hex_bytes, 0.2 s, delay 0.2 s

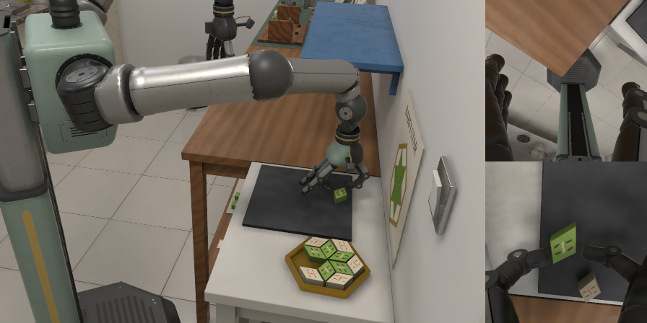R 273 695 1016, 1 100 -1, -100 1 -2, 32, tips 0 -26 129, 23 100 131, 0 24 131, -23 98 133. L -48 469 1324, 0 100 0, 37 0 -93, 126, tips 0 76 145, 23 -74 147, 0 -74 147, -23 -74 147. Base. Camera 741, 1 52 86, 100 -2 0

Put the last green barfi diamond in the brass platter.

80580580D800800800BD58008008008008008008008008008007F380B8008047FF800800800000800800800800800800800800800800800800800800800
